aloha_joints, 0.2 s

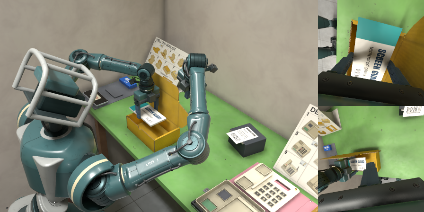R joints 117 32 -80 75 -68 93 -130, 525 -115 1115, 22 37 -90, 4 -93 -37, 0. L joints 116 25 -107 88 114 -86 146, 485 98 934, 0 0 -100, 100 -4 0, 86. Torso joints 256. Base. Camera -250 -874 1816, 52 63 -57, 77 -64 0
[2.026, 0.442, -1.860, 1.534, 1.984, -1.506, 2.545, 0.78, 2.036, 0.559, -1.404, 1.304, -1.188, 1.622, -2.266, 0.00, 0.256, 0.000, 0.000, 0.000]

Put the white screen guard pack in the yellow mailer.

[2.015, 0.359, -1.847, 1.486, 1.994, -1.495, 2.581, 0.73, 2.037, 0.558, -1.404, 1.302, -1.187, 1.623, -2.266, 0.00, 0.255, 0.000, 0.000, 0.000]
